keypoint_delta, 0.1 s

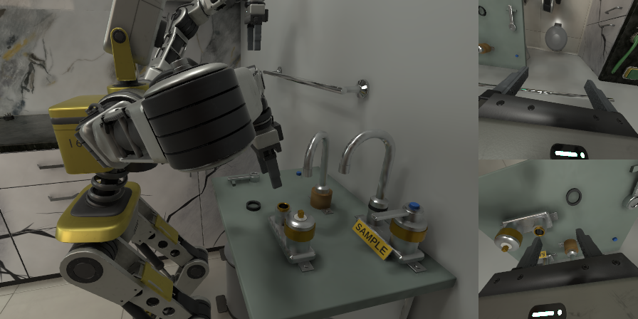R 69 263 532, 27 96 5, -22 1 97, 67. L 50 -8 984, 0 100 0, -15 0 99, 110. Base. Camera 379, 0 39 92, 100 1 0

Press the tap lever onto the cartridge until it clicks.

R502516562478506497478505497 L500500500 B500500500
